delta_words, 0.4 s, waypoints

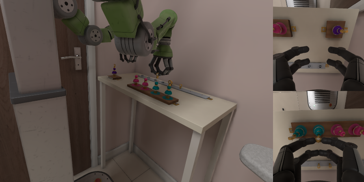R 131 150 709, 0 100 0, -65 0 76, 12, tips 19 -14 130, 18 14 130, -18 6 130, -18 -5 130. L -51 134 990, 0 100 0, -64 0 77, 45, tips 18 30 131, 18 -31 131, -18 -31 131, -18 31 131. Base. Camera 257, 2 32 95, 100 -7 0

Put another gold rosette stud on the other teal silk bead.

R down 11 close 12t500505497i497492496m500491495r500509495 L right 0 open 1t500500500i500500500m500500500r500500500
